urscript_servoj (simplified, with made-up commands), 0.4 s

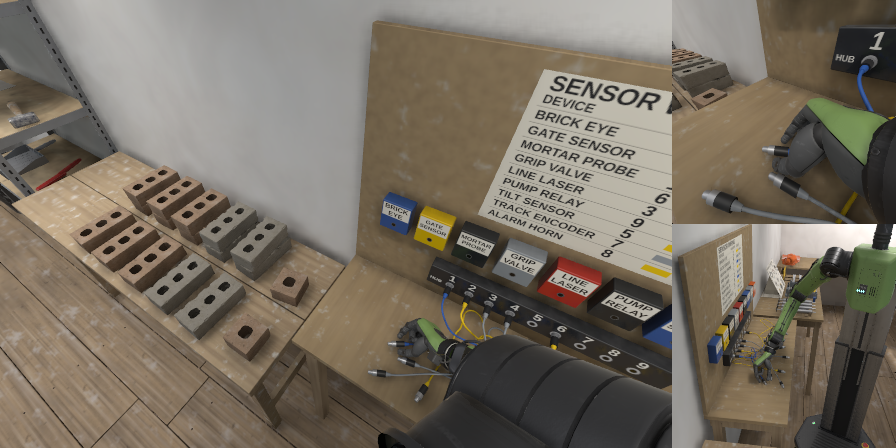R joints -38 39 90 -5 92, 298 -375 837, 37 44 -82, 74 -67 -2, 15, tips 15 26 124, 15 68 126, 7 43 74, -10 40 66. Torso joints 867. Base. Head -34 46. Camera 117 -45 1624, 58 -39 -72, -56 -83 0
servoj([-0.6617, 0.6721, 1.5735, -0.0926, 1.6005])
rq_move(215)
set_thumb([0.015, 0.026, 0.124])
set_index([0.015, 0.068, 0.126])
set_middle([0.007, 0.043, 0.074])
set_ring([-0.010, 0.040, 0.066])
set_torso([0.867])
set_base([0.000, 0.000, 0.0000])
set_head([-0.5988, 0.8001])

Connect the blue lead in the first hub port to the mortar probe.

servoj([-0.6464, 0.6558, 1.5582, -0.0883, 1.5813])
rq_move(224)
set_thumb([0.015, 0.029, 0.125])
set_index([0.015, 0.063, 0.125])
set_base([0.000, 0.000, 0.0004])
